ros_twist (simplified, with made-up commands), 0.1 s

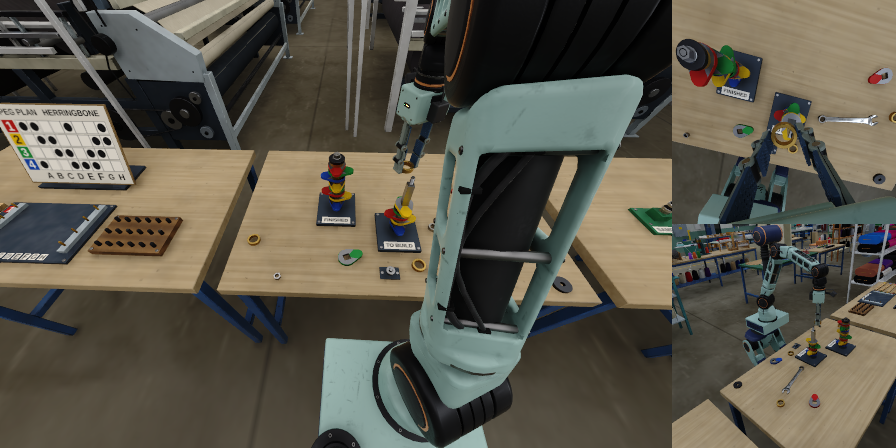R 501 -21 1124, -1 0 -100, 51 -86 -1, 40. Base. Camera -4 139 1487, 62 3 -78, 5 -100 0

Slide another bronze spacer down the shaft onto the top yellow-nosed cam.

twist: {linear: {x: -0.036, y: -0.067, z: -0.011}, angular: {x: 0.00, y: 0.00, z: 0.00}}
gripper: {position: 0.037}
cmd_vel: {linear: {x: 0.000, y: 0.000}, angular: {z: 0.00}}
